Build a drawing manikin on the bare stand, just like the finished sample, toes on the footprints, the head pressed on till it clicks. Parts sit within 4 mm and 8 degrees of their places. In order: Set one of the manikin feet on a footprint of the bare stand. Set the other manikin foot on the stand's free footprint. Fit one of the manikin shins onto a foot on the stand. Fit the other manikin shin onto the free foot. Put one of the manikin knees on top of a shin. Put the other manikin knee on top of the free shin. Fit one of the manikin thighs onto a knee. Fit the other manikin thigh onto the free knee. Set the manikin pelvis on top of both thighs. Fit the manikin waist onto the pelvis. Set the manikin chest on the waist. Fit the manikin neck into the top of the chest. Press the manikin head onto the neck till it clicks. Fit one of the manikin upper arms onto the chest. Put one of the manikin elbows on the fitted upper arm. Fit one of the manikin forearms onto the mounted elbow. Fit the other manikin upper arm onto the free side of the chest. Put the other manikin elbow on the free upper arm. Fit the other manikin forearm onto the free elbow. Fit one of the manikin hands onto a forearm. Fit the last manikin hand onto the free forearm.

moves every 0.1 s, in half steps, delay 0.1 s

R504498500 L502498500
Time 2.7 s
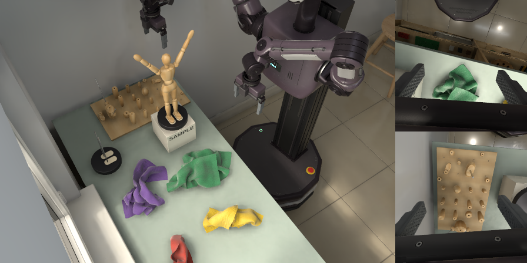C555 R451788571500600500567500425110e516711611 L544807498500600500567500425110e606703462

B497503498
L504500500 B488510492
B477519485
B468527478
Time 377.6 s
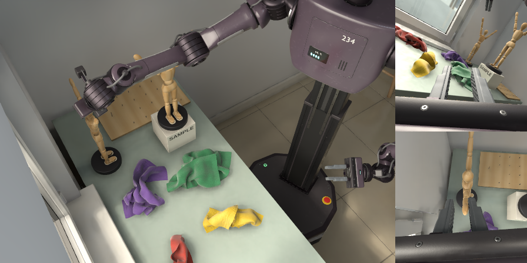C555 R409745449461582543573498569021e492723488 L612825431401488493499457590030e695753436

R485444554490470486540
R482444559488470490540e494506527
R478442564488470492540e493498523
R484452564490468493539
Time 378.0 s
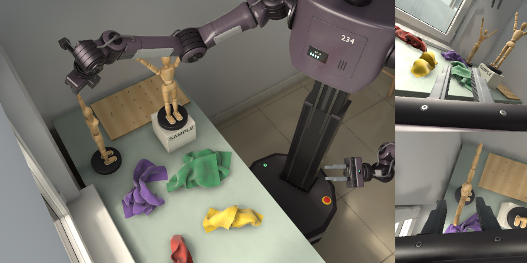C555 R404733460463589527555497584051e490723493 L612825431401488493499457590030e695753436

R494468559492468491500
R501484542496476492500
R507492525499484496500
R509498511
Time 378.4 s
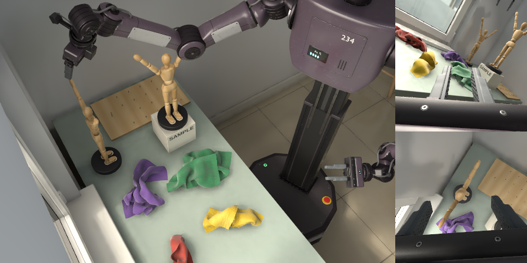C555 R401726473464592513534501594090e490724495 L612825431401488493499457590030e695753436

hold
hold
hold
hold
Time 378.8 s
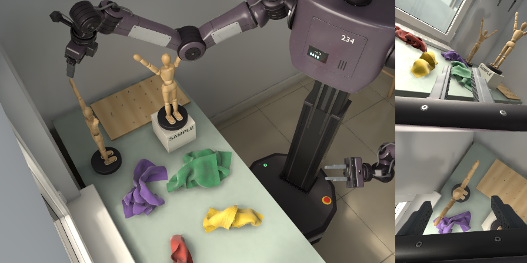C555 R402726474464593512531500595090e490724496 L612825431401488493499457590030e695753436

hold
hold
hold
hold
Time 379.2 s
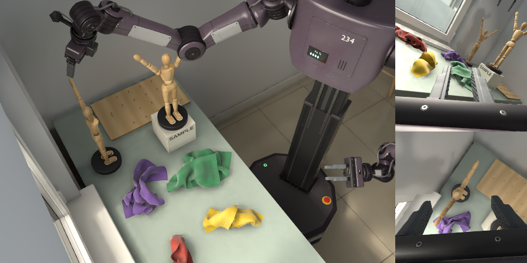C555 R402726474464593512532500595090e490724496 L612825431401488493499457590030e695753436

hold
hold
hold
hold
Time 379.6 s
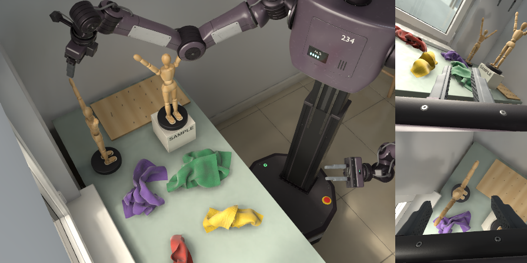C555 R402726474464593512532500595090e490724496 L612825431401488493499457590030e695753436

done
